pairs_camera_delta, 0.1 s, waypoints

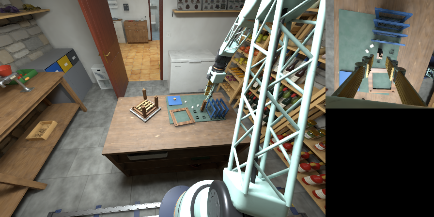R 407 -122 981, -1 68 73, 10 73 -68, 44. Base. Head -5 47. Camera 1707, 0 -69 -73

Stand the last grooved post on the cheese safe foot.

position x=-1 y=+13 z=+14 rotation rx=-0.1 ry=+0.3 rz=-0.4 | base forward=+0 left=+0 turn_left=+0.0 | head pan=-1.0 tilt=-0.1
